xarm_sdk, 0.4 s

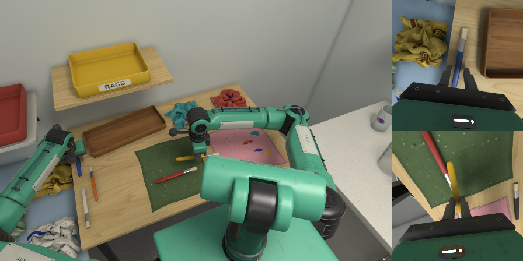R 497 -95 80, 0 -1 -100, 97 -25 0, 14. L 714 367 27, 30 0 -95, 0 -100 0, 31. Base. Camera -68 157 921, 61 -27 -74, -39 -92 1
right.set_servo_cartesian([496.9, -94.9, 80.4, 179.8, 0.4, 75.8])
right.set_gripper_position(111)
left.set_servo_cartesian([713.6, 366.6, 26.7, -179.9, -17.4, -0.2])
left.set_gripper_position(239)
base.move(0.0, 0.0, 0.0)

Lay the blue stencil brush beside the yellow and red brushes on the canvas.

right.set_servo_cartesian([501.7, -16.5, 53.2, 179.8, 0.0, 87.6])
right.set_gripper_position(0)
left.set_servo_cartesian([720.9, 367.0, 17.4, -179.8, -17.4, -0.2])
